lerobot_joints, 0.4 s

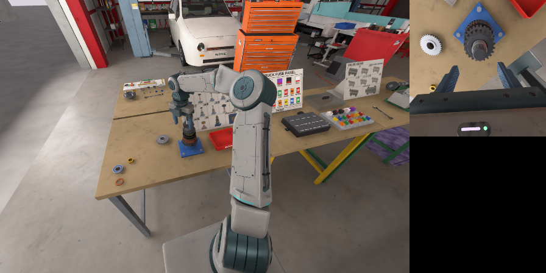R joints 31 42 54 85 -35 70 -109, 623 25 214, 1 1 -100, -69 -72 -1, 73. Torso joints 547. Camera 1 123 723, 68 -23 -69, -33 -95 0
{"j1.pos": 31.2, "j2.pos": 42.4, "j3.pos": 54.0, "j4.pos": 84.9, "j5.pos": -35.0, "j6.pos": 70.1, "j7.pos": -109.0, "grip.pos": 67, "t1.pos": 547.2}

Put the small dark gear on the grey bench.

{"j1.pos": 31.1, "j2.pos": 46.2, "j3.pos": 51.7, "j4.pos": 80.9, "j5.pos": -36.9, "j6.pos": 70.3, "j7.pos": -111.6, "grip.pos": 67, "t1.pos": 547.2}
